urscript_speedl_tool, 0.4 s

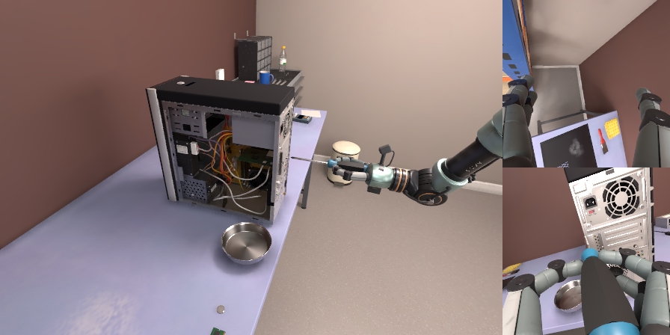R 218 365 603, -93 -3 36, 34 23 91, 10, tips 0 -11 128, 12 21 130, -12 11 127. L -423 -46 -549, -61 73 -30, -76 -43 49, 126, tips 0 75 145, 12 -74 147, -12 -74 147. Camera 631, 0 52 85, 100 -1 0

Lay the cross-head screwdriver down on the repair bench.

speedl(in_tool([-0.161, -0.137, 0.041, -0.26, 0.03, -0.22]), a=5) # right
rq_move(255) # right
set_thumb([0.000, 0.000, 0.000]) # right
set_index([0.000, 0.000, 0.000]) # right
set_middle([0.000, 0.000, 0.000]) # right
speedl(in_tool([0.002, -0.003, 0.000, 0.00, 0.00, 0.00]), a=5) # left
rq_move(0) # left
set_thumb([0.000, 0.000, 0.000]) # left
set_index([0.000, 0.000, 0.000]) # left
set_middle([0.000, 0.000, 0.000]) # left
